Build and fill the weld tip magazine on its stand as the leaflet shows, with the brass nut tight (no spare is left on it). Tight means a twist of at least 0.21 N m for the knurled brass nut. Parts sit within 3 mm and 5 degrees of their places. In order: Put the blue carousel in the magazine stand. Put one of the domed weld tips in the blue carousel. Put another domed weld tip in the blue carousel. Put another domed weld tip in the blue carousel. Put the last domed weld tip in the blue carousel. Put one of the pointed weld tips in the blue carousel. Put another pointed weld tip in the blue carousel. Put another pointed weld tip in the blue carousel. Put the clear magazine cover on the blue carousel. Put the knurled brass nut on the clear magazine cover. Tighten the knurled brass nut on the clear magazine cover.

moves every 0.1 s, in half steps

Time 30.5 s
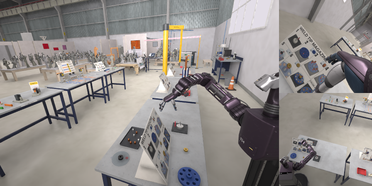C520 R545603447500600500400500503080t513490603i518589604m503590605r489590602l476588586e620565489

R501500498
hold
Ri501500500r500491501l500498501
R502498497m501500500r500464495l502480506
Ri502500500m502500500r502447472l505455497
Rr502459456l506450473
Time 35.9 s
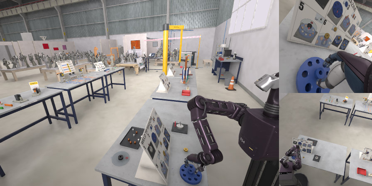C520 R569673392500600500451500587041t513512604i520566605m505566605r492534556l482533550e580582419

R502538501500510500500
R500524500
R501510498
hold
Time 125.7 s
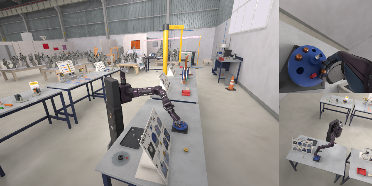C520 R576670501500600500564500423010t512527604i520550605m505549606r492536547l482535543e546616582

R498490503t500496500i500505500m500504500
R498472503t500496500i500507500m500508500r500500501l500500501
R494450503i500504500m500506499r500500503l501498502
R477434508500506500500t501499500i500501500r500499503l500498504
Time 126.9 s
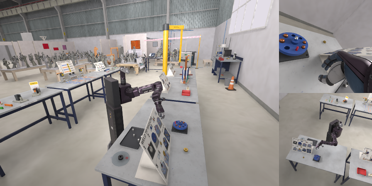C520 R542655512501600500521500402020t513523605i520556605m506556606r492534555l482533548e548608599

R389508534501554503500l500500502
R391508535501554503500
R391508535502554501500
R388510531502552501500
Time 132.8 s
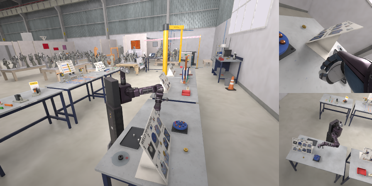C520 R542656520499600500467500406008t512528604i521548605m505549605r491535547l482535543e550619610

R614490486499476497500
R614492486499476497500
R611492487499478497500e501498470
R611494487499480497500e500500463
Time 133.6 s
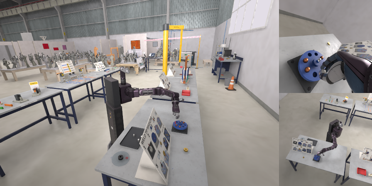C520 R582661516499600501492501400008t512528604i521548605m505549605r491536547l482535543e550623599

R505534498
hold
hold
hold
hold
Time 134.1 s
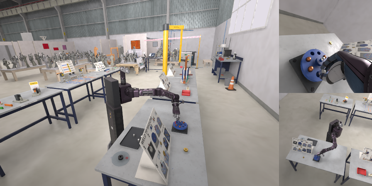C520 R582664516500600500492500400008t512528604i521548605m505549605r491536547l482535543e551626598

hold
hold
R496498500
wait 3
R499506502
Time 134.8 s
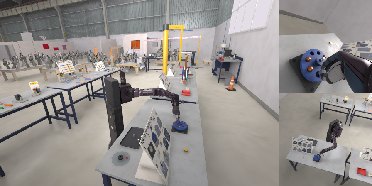C520 R582664515500600500492501400008t512528604i521548605m505549605r491536547l482535543e551626598

R498514503
R498518503
R499516502
R499516502
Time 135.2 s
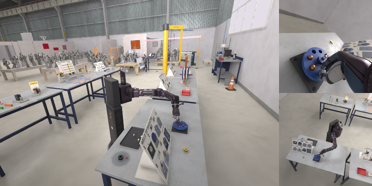C520 R582668516500600501492501400008t512528604i521548605m505549605r491536547l482535543e551628599

R497514501
R497508501
hold
hold
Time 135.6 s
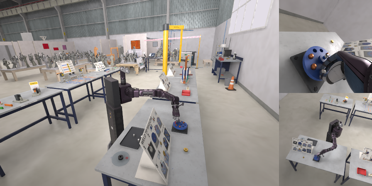C520 R582670515500600500492500400008t512528604i521548605m505550605r491536547l482535543e551629599

hold
Rt501506499i499496499m500497499
R499496502t499500500i500499500m500499500
R499494502t500498500i500502500m500502500
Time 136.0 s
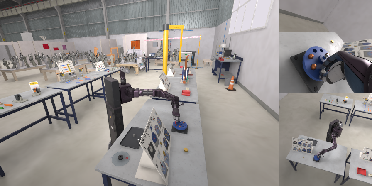C520 R582669515500600500492500400010t512527605i521549606m505550605r491536547l482535543e551629599

R499490502t500496500i500504500m500504500
R496470503t501495500i500507500m500506500r500500501l500500501
R492448502t501497500i499506500r500497503l501498502
R472430505498502499500r500499505l500499504e499458511
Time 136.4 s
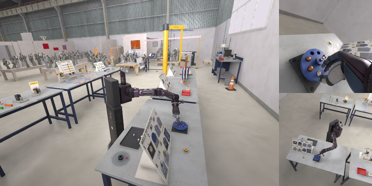C520 R582664516500600500492500400020t512522605i521555606m505556605r491535548l482534544e551626599

R446428506500506500500r500499503l500499503e497452517
R418448511500508500500r500500502e497464533
R396476513500510500500r500500502l500500501e498476536
R385496516500512500500l500500501e498484536
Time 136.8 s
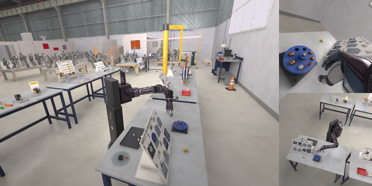C520 R564654517501600500486500401021t512522605i520556605m505556605r492534553l482533547e550618605

R384504515499512502500r500500502l501500501e498488529
R384506515499512502500r500500502l501500501e497488521
R384508515501514503500l500500501e498488512
R384508515502514501500r500500502l500500501e497484501
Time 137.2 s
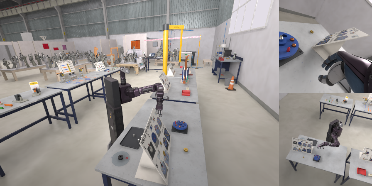C520 R541655520501600500477500403021t512522605i520556605m505556605r492534555l482533548e549615610

R384506515501516503500r500500501l500500501e497482494
R384506515499516502500e496482486
R384506515499516502500l500500501
R382506509500516500500
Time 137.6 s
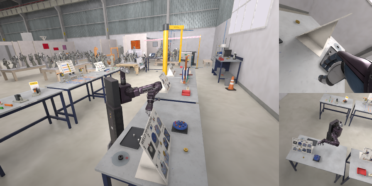C520 R518656523501600500467500406021t512522605i520556605m505556605r492534555l482533550e549611608

R384508499502516501500
R393510474501514503500
R401514451499514502500
R419514427499514502500
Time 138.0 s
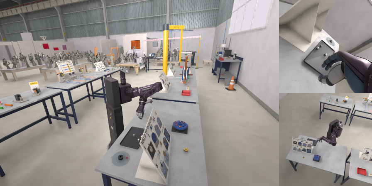C520 R497659516501600500458500409021t512522605i520556605m505556605r492534555l482533550e547608592

R435514411500514500500
R448514400500512500500
R454516398497512501500
R457522400497510501500
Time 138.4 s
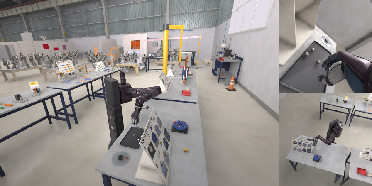C520 R487662496500600501450501413021t512522605i520556605m505556605r492534555l482533550e540611570

R463528410497508501500
R475538435498506499500
R487544463
R497530485
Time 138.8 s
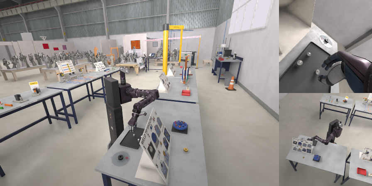C520 R482670484501600501447501415021t512522605i520556605m505556605r492534555l482533550e533616557

hold
hold
hold
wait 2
R503498504
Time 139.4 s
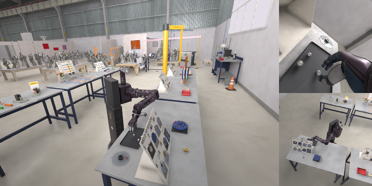C520 R482671483501600500447500415021t512522605i520556605m505556605r492534555l482533550e533617556

hold
hold
hold
R497518498t500498500i500502500m500502500
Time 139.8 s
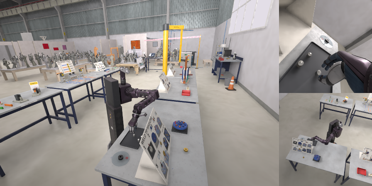C520 R482671483501600500447500415022t512522605i520557605m505556605r492534555l482533550e533617557

R493534496
R495538497i500501500
R497530501
R499518502
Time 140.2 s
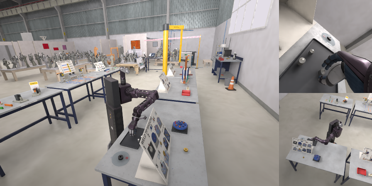C520 R481678482501600500447501415025t512520605i520558605m505558605r492534555l482533550e532618555

hold
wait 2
Rt500506500i500494500m500495500
hold
Rt500505500i500494500m500495500
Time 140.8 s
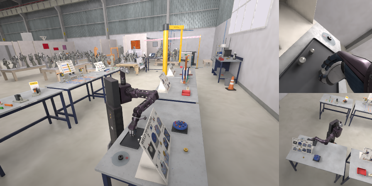C520 R481679482501600500447500415017t512524605i520554606m505555605r492534555l482533550e531618555

Rt500505500i500494500m500495500
Rt500505500i500494500m500495500
Rt501500500i500499500m500495500
Rm500494500
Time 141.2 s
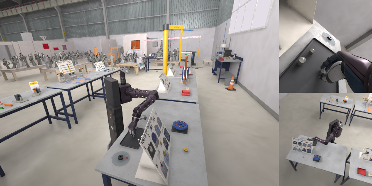C520 R481678482501600500447500415011t512526605i520550606m505550606r492534555l482533550e531618555

Rt501507498i499495498m500498499
Rt500513497i499492498m500498498r500500498l501500498
Ri499493498
R500484504m500497498r500500497
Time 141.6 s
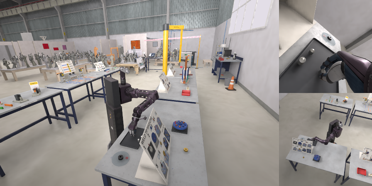C520 R481679482501600500447500415009t512528605i520549606m505549606r492534554l482533549e531618555

R500460504l500500498
R507436520500496500500t502510497r500500498
R518422545500492500500
R530430574500484500500r500500498l501501498
